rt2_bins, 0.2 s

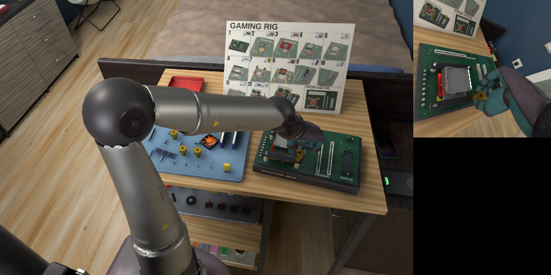R 467 -204 111, -5 -3 -100, 79 -61 -2, 16, tips 15 29 124, 24 59 124, 7 61 125, -10 43 56, -22 41 51. Base. Camera -109 -193 774, 62 28 -73, 33 -94 -8

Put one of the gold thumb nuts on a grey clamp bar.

0 129 128 128 128 128 63 252 128 128 128 128 128 128 128 128 128 128 128 128 128 128 128 128 128 128
